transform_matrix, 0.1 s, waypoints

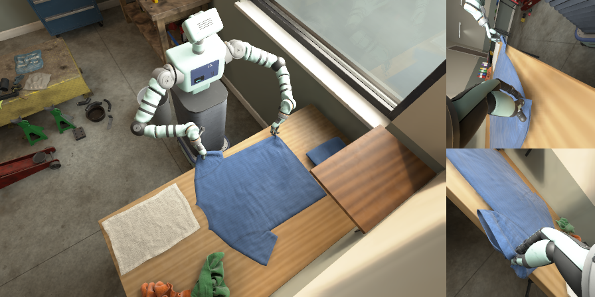R 428 -215 35, 0 0 -100, 100 0 0, 0, tips 13 33 106, 18 45 106, 4 44 106. L 532 279 32, 42 0 -91, -1 100 0, 0, tips 15 -53 97, 16 -61 104, 5 -26 98. Base. Camera 1038 -494 1342, -40 28 -88, 53 85 3
right matrix: -0.004 1.000 -0.001 0.428 1.000 0.004 0.001 -0.215 0.001 -0.001 -1.000 0.035; gripper: 0.000; thumb: 0.013 0.033 0.106; index: 0.018 0.045 0.106; middle: 0.004 0.044 0.106
left matrix: -0.906 -0.007 0.424 0.532 -0.007 1.000 0.002 0.279 -0.424 -0.001 -0.906 0.032; gripper: 0.000; thumb: 0.015 -0.053 0.097; index: 0.016 -0.061 0.104; middle: 0.005 -0.026 0.098
base: 0.000 0.000 0.000

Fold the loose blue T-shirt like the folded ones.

right matrix: -0.004 1.000 -0.004 0.426 1.000 0.004 0.002 -0.215 0.002 -0.004 -1.000 0.035; thumb: 0.020 0.078 0.074; index: 0.014 0.013 0.087; middle: 0.004 0.029 0.096
left matrix: -0.909 -0.005 0.416 0.531 -0.007 1.000 -0.002 0.279 -0.416 -0.005 -0.910 0.033; thumb: 0.019 -0.071 0.080; index: 0.016 -0.037 0.096; middle: 0.005 -0.025 0.096
base: -0.054 0.000 0.000
